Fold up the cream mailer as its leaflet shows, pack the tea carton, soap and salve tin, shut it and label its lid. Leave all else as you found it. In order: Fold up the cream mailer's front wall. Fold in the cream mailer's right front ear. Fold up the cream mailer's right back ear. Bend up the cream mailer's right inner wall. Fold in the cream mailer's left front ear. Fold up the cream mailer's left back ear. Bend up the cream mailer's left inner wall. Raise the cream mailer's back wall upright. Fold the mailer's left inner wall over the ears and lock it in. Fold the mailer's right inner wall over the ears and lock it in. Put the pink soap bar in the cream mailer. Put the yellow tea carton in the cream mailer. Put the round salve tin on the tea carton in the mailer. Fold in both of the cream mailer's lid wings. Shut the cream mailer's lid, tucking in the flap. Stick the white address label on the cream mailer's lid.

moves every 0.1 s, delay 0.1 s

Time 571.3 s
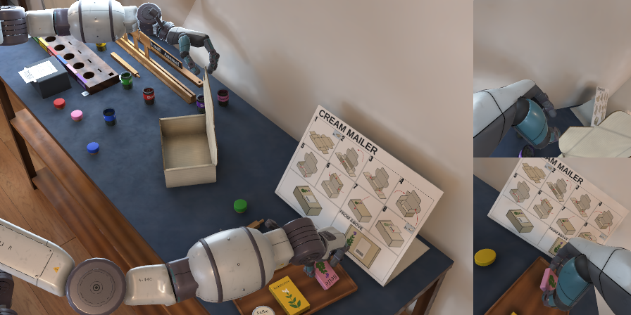C545 R554816467500600500576500565044t521524653i530590654m506588654e431753410 L473783632530547417406500466024t521464653i529420654m506420654e320753647

Rt502513498i499488498m500496500
hold
hold
R500501498m500497499
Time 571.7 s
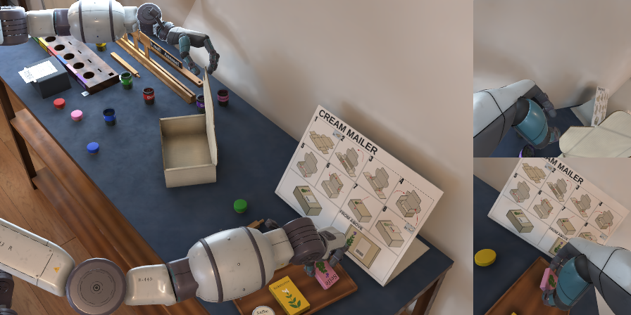C545 R555816467500600500576500565043t521525653i530590655m506587654e431753410 L473783632530547417406500466024t521464653i529420654m506420654e320753647

R500501499
hold
hold
R497509499
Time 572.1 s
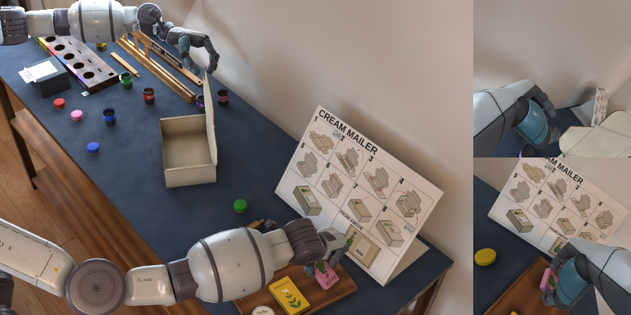C545 R555816467500600500576500565043t521525653i530589655m506587654e431753410 L473783632530547417406500466024t521464653i529420654m506420654e320753647

R494517499
R493522498
R495520498
R496519499t500508499i500496500m500496500
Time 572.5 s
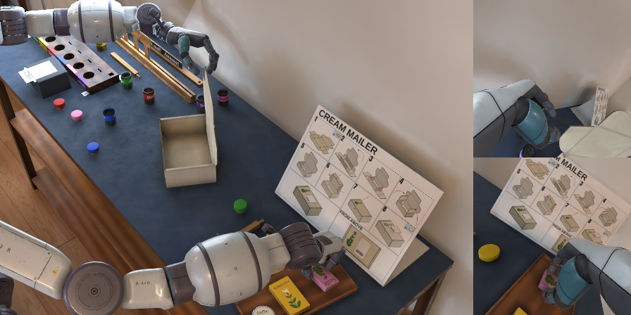C545 R553820467500600500576499565029t523533652i529581653m506585653e430755409 L473783632530547417406500466024t521464653i529420654m506420654e320753647

R496522499t500505499i500497500
R497523499t499500500i501501501m500501501
Rt499491501i501509501m500509501
Rt499484502i501515502m500511502
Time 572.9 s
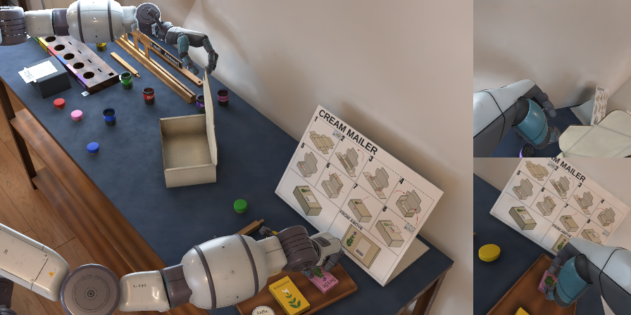C545 R553821467502600502576497565025t522536652i529581653m506582653e429757409 L472783632530547417406500466024t521464653i529420654m506420654e320753647

Rt499482502i501516502m500513502
Rt499486501i501518503m500515503
Rt500496500i501519503m499516503
Ri501519503m499515503
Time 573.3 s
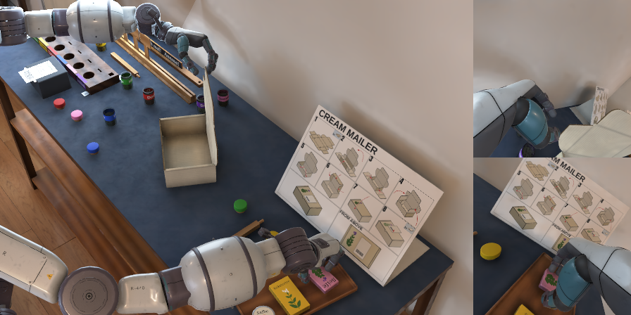C545 R552821466503600502576496565048t521519654i529586652m506589652e428757408 L472783632530547417406500466024t521464653i529420654m506420654e320753647

Rt500501500i501520503m499513503
Ri500505500m500501500
Rt501505500i500502500m500501500
Rt501511499i499496499m501498500
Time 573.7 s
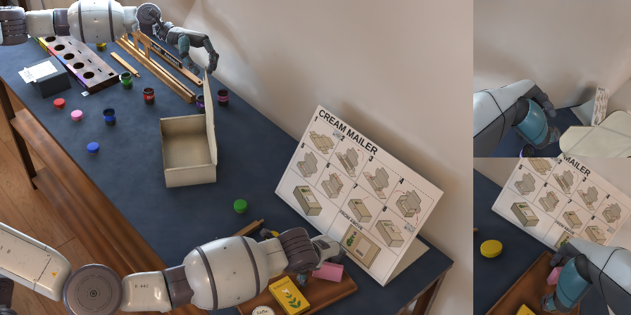C545 R552824467500600500576500565068t521515653i530606655m505602654e429757409 L473783632530547417406500466024t521464653i529420654m506420654e320753647

Rt501517498i499491499m501496499
Rt501518498i500490499m501494499
hold
Rt501507499i500493500m500496500
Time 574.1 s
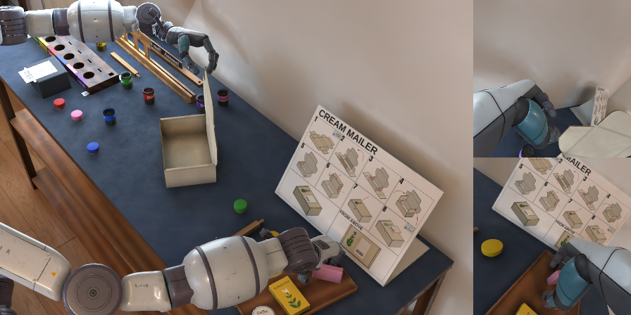C545 R552824467500600500576500565053t521526652i529601654m506599654e429757410 L473783632530547417406500466024t521464653i529420654m506420654e320753647

Rt501500500
Rt500496501i500496501
Rt500494501i500497500
R499507499t500492501i500499500m500501501
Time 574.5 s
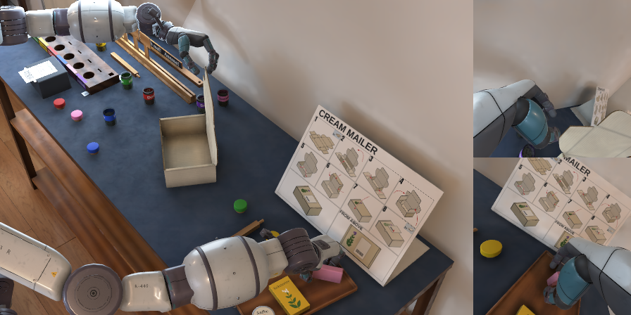C545 R552824467501600501576499565045t522531652i529598655m506595653e429757410 L473783632530547417406500466024t521464653i529420654m506420654e320753647

R500500501498498500500t500492501
R501493502497496499500t500499501
R503490502495489495500t500507500i501496500m500498500e504492499
R503491501492481490500t501513498i500493499m500496499
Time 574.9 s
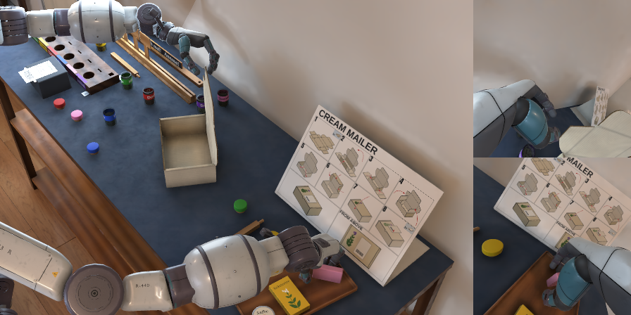C545 R552823467502600498573500568050t522527653i529598654m506596654e429757409 L473783632530547417406500466024t521464653i529420654m506420654e320753647

R502496499491477488500t501511498i500492499m500495499
R502499499491476488500t500494501i500499500m500498500
R503500498492477487500t499493502i500499501m500497501
R502501499493478486500t499495502i500498501m500497501
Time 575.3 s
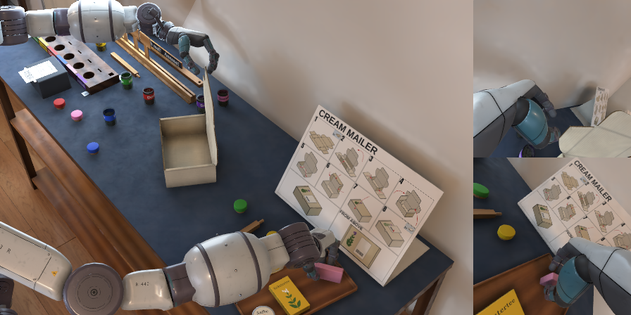C545 R555820467521597489548499588038t522533652i530592654m506591654e430755408 L473783632530547417406500466024t521464653i529420654m506420654e320753647

R502502498494478485500i500496500m500496500
R502500498495479485500i500495500m500496500
R501501498497486490500t500502500i500499500m500499500
Rt500507499i500497500m500498500
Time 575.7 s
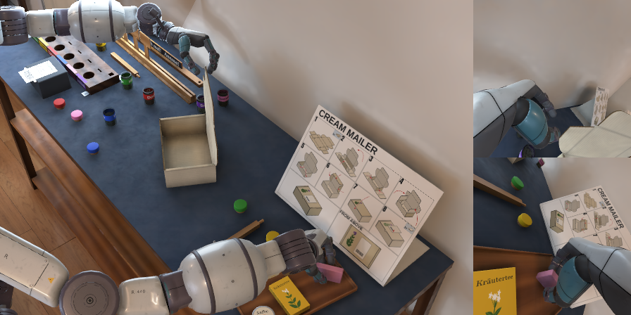C545 R556820466543590491520500598036t521531653i529587654m506587654e428758406 L473783632530547417406500466024t521464653i529420654m506420654e320753647

R501501500t499500500
Rt500498500
Rt500499500m499499500
R503500499t500504500i500496500m499496500
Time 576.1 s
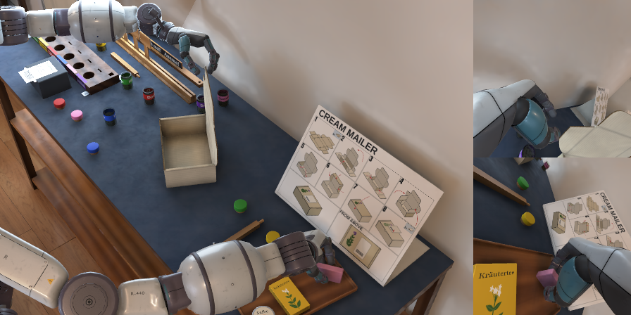C545 R557820466544589492518500598033t521532653i529585654m506585654e427758405 L473783632530547417406500466024t521464653i529420654m506420654e320753647

R506501499m500495500
R505501499t500504500i500496500m500495500
Rt500504500i500496500m500495500
R500501500i500496500m500495500
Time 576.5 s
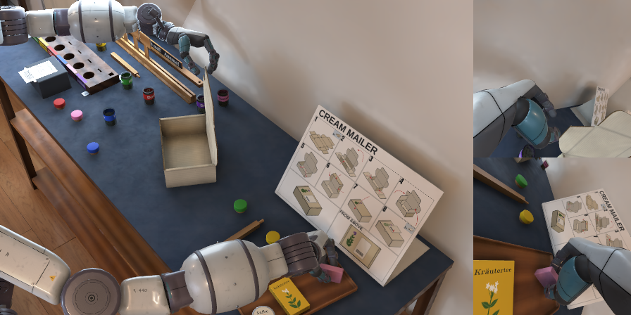C545 R558820466544589492518500598023t521537653i529581654m506580654e428758407 L473783632530547417406500466024t521464653i529420654m506420654e320753647

Rt500504500i500495500m500495500
Rt500504500i500495500m500495500
R500499501t500504500i500495500m500495500
R499491501t500499500i500498500m500495500
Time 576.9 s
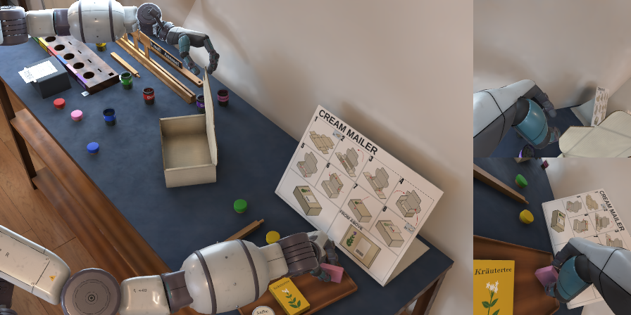C545 R558820466544589492518500598014t521540653i529575655m506574655e428758407 L473783632530547417406500466024t521464653i529420654m506420654e320753647

R498481501t500504499i500498499m500500499
R497475500t501510497i500495498m500499498e501489488
R497476500t501516495i500493497m500498498
R499485499i500492498m501496499
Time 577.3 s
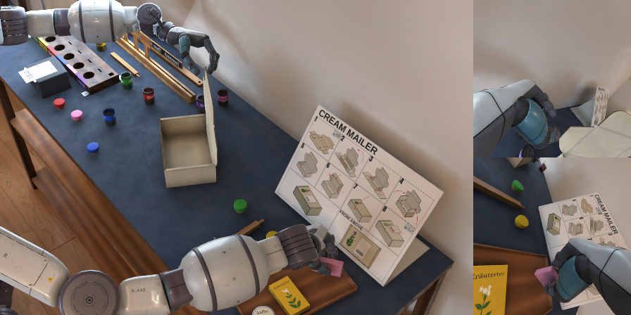C545 R557813466544589492518500598012t522541653i529574654m505573654e428755405 L473783632530547417406500466024t521464653i529420654m506420654e320753647

R499495501
R500501500i500491497m500495498
hold
hold
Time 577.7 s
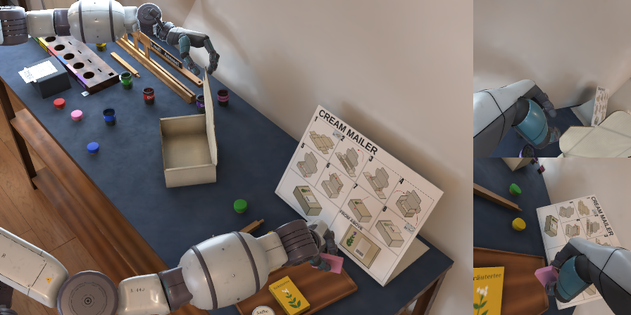C545 R557810466544589492518500598011t522542653i530574654m506573654e428754403 L473783632530547417406500466024t521464653i529420654m506420654e320753647

hold
hold
R500500501
hold
hold
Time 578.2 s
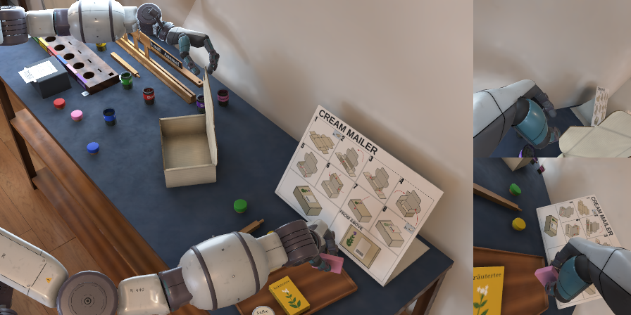C545 R557810466544589492518500598011t522542653i530574654m505573654e428754403 L473783632530547417406500466024t521464653i529420654m506420654e320753647

hold
R485483506
R470468514500499500500
R459465521499498500500
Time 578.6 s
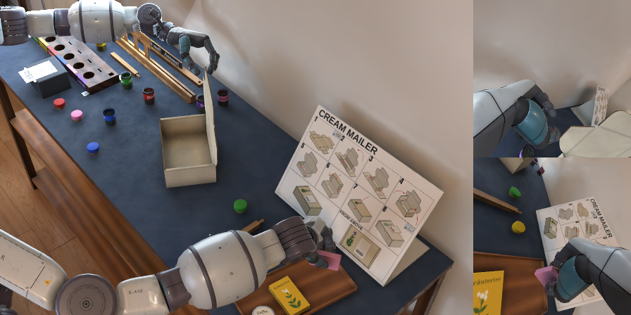C545 R554807468544589492518500598011t522542653i530574654m505573654e428754401 L474783632530547417406500466024t521464653i529420654m506420654e320753647

R455475526500497500500
R452487533500496501500
R451495537500496501500e490503484
R449499539500496501500e492503488
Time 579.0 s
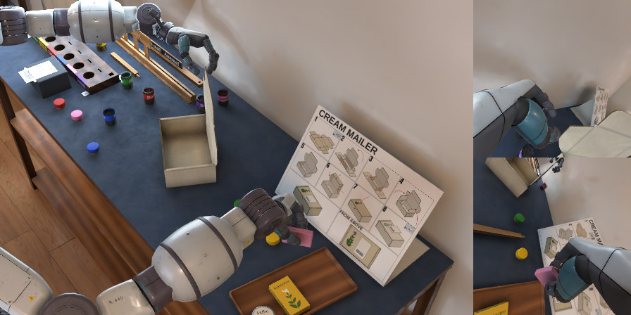C545 R535797479545589493514500599011t522542653i530574654m505573654e422753389 L473783632530547417406500466024t521464653i529420654m506420654e320753647

R448499538500496501500
R448497538501495502500
R448498539501495502500
R448499539500496501500
